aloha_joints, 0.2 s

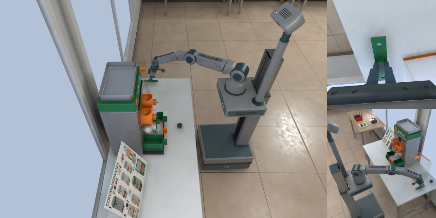R joints 32 83 6 38 1 46 152, 726 -352 54, 25 -2 -97, 7 100 0, 13. Torso joints 599. Base. Camera 661 1308 1547, -2 -65 -76, -100 4 -1
[0.550, 1.454, 0.099, 0.657, 0.025, 0.802, 2.650, 0.12, 0.599, 0.000, 0.000, 0.000]

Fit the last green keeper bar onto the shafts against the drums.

[0.571, 1.304, 0.090, 0.953, 0.028, 0.657, 2.645, 0.00, 0.599, 0.000, 0.000, 0.000]
